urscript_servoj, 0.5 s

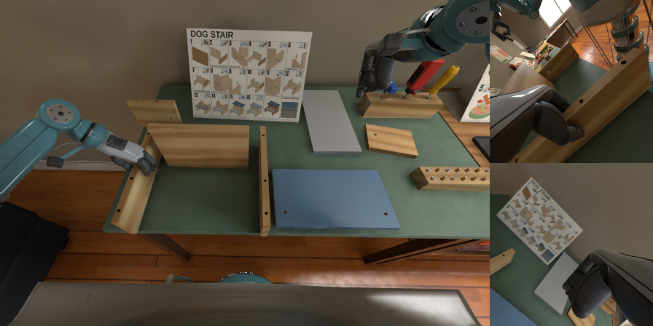R joints 76 52 -48 120 58 -98 54, 495 -240 1102, 0 0 -100, 100 0 0, 0, tips 21 44 80, 18 46 124, 6 44 75. L joints 35 52 -29 89 92 -84 -75, 434 308 868, 0 0 -100, 1 100 0, 16, tips 16 -29 125, 22 -60 125, 5 -60 125. Torso joints 323. Base. Camera 134 1 1366, 56 1 -83, 2 -100 0
servoj([1.3187, 0.9005, -0.8431, 2.1003, 1.0105, -1.7146, 0.9345]) # right
rq_move(255) # right
set_thumb([0.021, 0.044, 0.080]) # right
set_index([0.018, 0.046, 0.124]) # right
set_middle([0.006, 0.044, 0.075]) # right
servoj([0.6053, 0.9031, -0.5028, 1.5523, 1.6132, -1.4614, -1.3025]) # left
rq_move(212) # left
set_thumb([0.016, -0.029, 0.125]) # left
set_index([0.022, -0.060, 0.125]) # left
set_middle([0.005, -0.060, 0.125]) # left
set_torso([0.323])
set_base([0.000, 0.000, 0.0000])

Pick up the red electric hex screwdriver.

set_index([0.017, 0.048, 0.124]) # right
servoj([0.6044, 0.9028, -0.5030, 1.5517, 1.6130, -1.4609, -1.3033]) # left
rq_move(139) # left
set_thumb([0.016, -0.017, 0.124]) # left
set_index([0.022, -0.076, 0.125]) # left
set_middle([0.004, -0.076, 0.125]) # left
